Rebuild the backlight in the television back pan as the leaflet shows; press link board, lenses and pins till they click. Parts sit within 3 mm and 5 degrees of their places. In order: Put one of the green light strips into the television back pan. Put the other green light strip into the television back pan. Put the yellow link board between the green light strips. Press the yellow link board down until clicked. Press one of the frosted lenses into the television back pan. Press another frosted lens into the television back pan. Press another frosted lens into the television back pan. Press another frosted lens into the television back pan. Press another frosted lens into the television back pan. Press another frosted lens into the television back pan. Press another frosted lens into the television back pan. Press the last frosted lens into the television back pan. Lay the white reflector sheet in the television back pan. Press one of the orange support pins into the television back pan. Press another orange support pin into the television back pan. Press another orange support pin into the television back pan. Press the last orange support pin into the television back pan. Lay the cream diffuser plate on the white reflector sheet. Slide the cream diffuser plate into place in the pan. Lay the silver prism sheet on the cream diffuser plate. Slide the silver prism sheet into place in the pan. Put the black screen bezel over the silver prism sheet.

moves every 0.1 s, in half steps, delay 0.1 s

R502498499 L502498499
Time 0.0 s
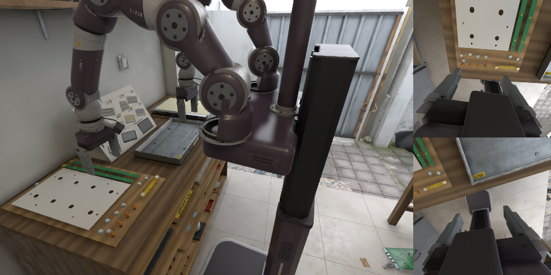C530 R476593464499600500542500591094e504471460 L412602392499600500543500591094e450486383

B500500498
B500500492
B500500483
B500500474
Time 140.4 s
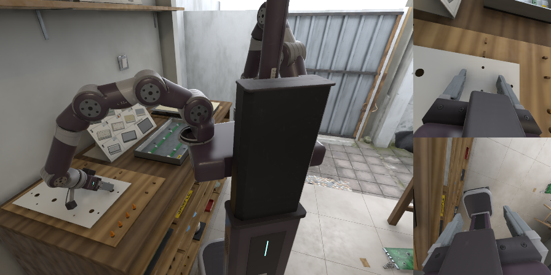C530 R545621500500600501598500519094e558499477 L389650418521577561595500468071e417550395

L524438513500494500500
L544442529500488500500
L552458546500480500500
L548474560502474499500
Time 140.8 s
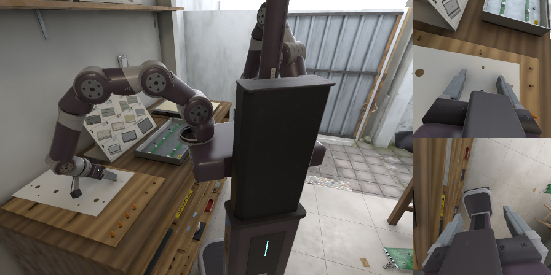C530 R545621500500600501598500519094e558499477 L394638422516577562597501474071e421538397

L543486568502470499500
L541492570500470500500
L541492575500470500500
L541492577500470500500
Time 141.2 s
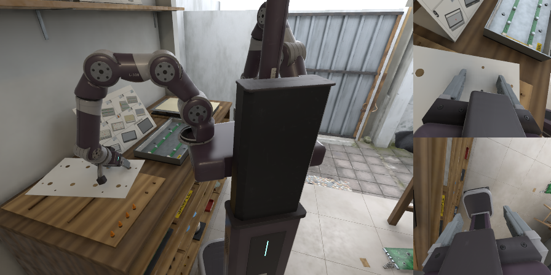C530 R545621500500600501598500519094e558499477 L403636436502577564600501495071e427528403

L541492581500468500500
L541494583500468500500
L541496583500470500500
L540496584500470500500
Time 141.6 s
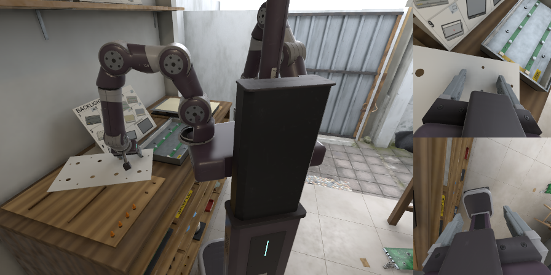C530 R545621500500600501598500519094e558499477 L411635454488577563598500519071e434524415

L538496586501470502500
L539496588501470502500
L539498588501470502500
L539498588501470502500
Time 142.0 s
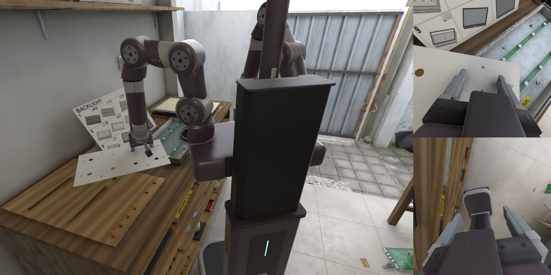C530 R545621500500600500598500519094e558499477 L418634472474577559592500540071e444522431

L538498591501470502500
L536496591501470502500
L534498592500470500500
L535498594500472500500
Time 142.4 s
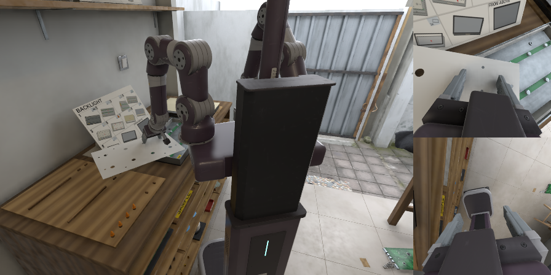C530 R545621500500600500598500519094e558499477 L425634492461576551580501560071e458523447

L535498594500472500500
L535498594501470502500
L534500592501470502500
L533500590500470500500
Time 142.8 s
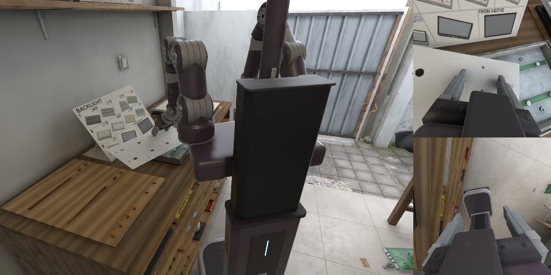C530 R545621500500600501598500519094e558499477 L433635512450576542565501576071e469525462

L530500587500470500500
L528502588501470502500
L528504586501470502500
L526506586502470499500
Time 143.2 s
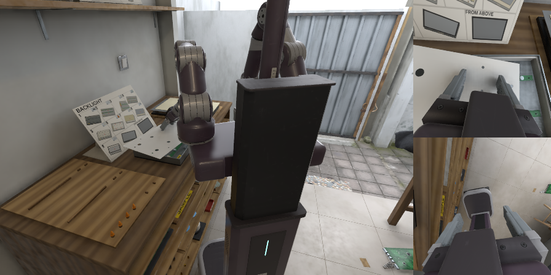C530 R546621500500600501598500519094e558499477 L439636531442576529547501588071e477530479

L522510588502476499500
L517516585502482499500
L508526561502490499500
L500530530
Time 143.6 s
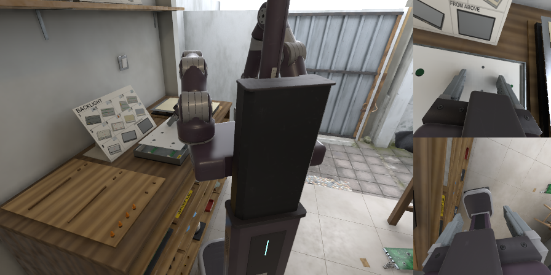C530 R546621500500600501598500519094e558499476 L443639549438576519531501595071e482541490

L496520508
hold
hold
hold
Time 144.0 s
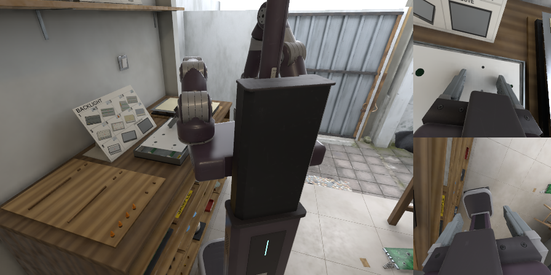C530 R546621500500600500598500519094e558499476 L443643551438576520531500595071e482547493

hold
L499498498
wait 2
L501502497501502504500
L504508499502502506500
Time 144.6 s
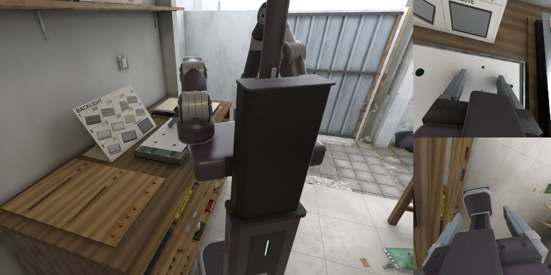C530 R546621500500600500598500519094e558499476 L443643551438576520531500595071e482547493

L504510499505502507500
L504512499505502507500
L503512497504502505500
L501512497
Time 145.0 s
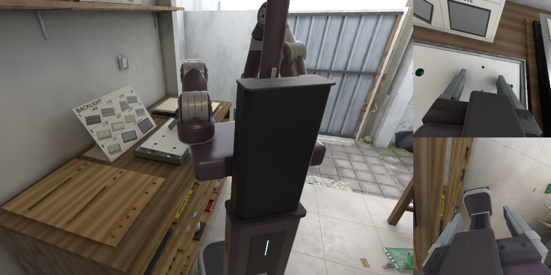C530 R546621500500600500598500519094e558499476 L443645551435573523532499595071e483550493

L501506497501500502500
L499502498501500502510
L501498497500500500508
hold
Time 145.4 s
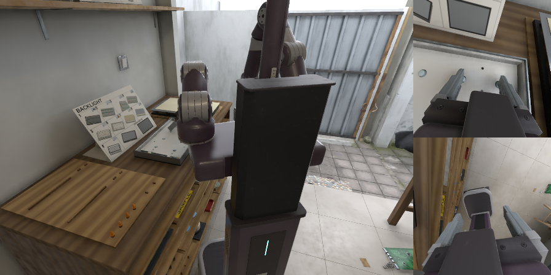C530 R546621500500600500598500519094e558499476 L443647551434571524533498595081e484552493

hold
hold
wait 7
L499478498
L499456498
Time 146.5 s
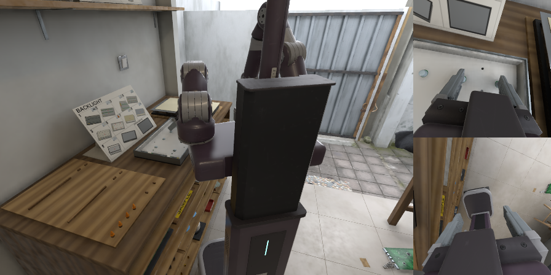C530 R546621500500600500598500519094e558499476 L443647551434572524533499595079e484552493

L501440497
L501436497
L501444497
L499460498
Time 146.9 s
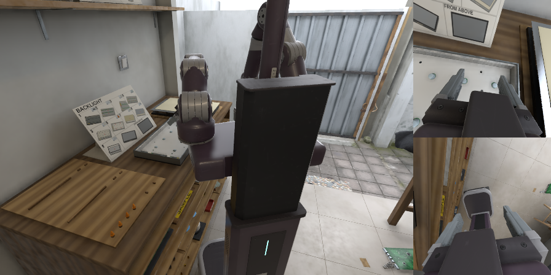C530 R546621500500600500598500519094e558499476 L443636551435572524533498594079e484543491

L499480498
hold
hold
B500500501
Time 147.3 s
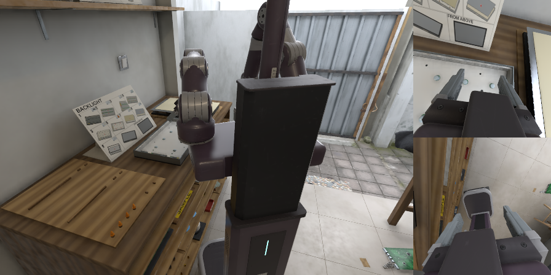C530 R546622500500600500598500519094e558499476 L443631551434572524533499595079e484539490

B504496508
B510489520
B518481535
B526474549
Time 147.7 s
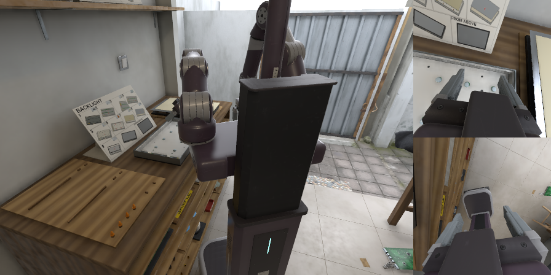C530 R544621503500600501597500523094e558499479 L440631550434572521529498596079e483539491

B532468560
B536464568
B540461574
B541460577
